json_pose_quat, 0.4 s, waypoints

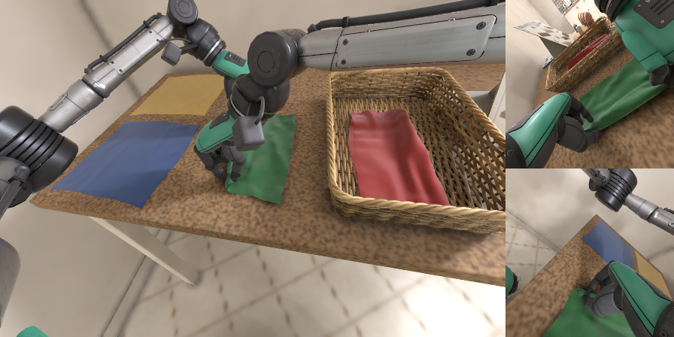R 441 200 814, 0 -1 -100, -15 99 -1, 0, tips 15 39 123, 16 54 124, 7 45 63, -11 43 56, -22 42 51. L 620 224 827, 0 0 -100, -15 99 0, 8, tips 15 -31 124, 15 -63 126, 6 -43 74, -10 -40 66, -21 -39 60. Base. Head 22 28. Camera 242 34 1096, 59 33 -74, 35 -93 -14
{"right": {"position": [0.441, 0.200, 0.814], "rotation": [0.001, 0.073, -0.997, 0.003], "gripper": 0.000, "thumb": [0.015, 0.039, 0.123], "index": [0.016, 0.054, 0.124], "middle": [0.007, 0.045, 0.063], "ring": [-0.011, 0.043, 0.056], "little": [-0.022, 0.042, 0.051]}, "left": {"position": [0.620, 0.224, 0.827], "rotation": [0.001, -0.077, 0.997, 0.000], "gripper": 0.008, "thumb": [0.015, -0.031, 0.124], "index": [0.015, -0.063, 0.126], "middle": [0.006, -0.043, 0.074], "ring": [-0.010, -0.040, 0.066], "little": [-0.021, -0.039, 0.060]}, "base": [0.000, 0.000, 0.000], "head": [0.386, 0.488]}

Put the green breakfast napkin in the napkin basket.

{"right": {"thumb": [0.016, 0.046, 0.121], "index": [0.018, 0.046, 0.122], "little": [-0.021, 0.042, 0.050]}, "left": {"position": [0.620, 0.224, 0.816], "rotation": [0.002, -0.078, 0.997, -0.001], "thumb": [0.014, -0.030, 0.125], "middle": [0.006, -0.043, 0.075], "ring": [-0.010, -0.040, 0.067]}}
